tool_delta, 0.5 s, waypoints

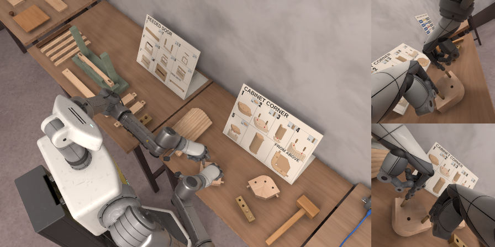R -21 1492 628, 18 97 16, 73 -24 64, 0, tips 22 47 87, 18 55 134, 7 47 80, -11 44 72. L -71 1493 699, 23 97 -5, -95 24 21, 0, tips 23 -48 87, 19 -52 135, 7 -47 80, -10 -44 71. Camera 1572, -9 85 52, 99 10 0

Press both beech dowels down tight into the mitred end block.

R500496516502500499500t500500501i500500500m500499501r500499500 L500504516501500499500t500500500i500500500m500500501r500500500
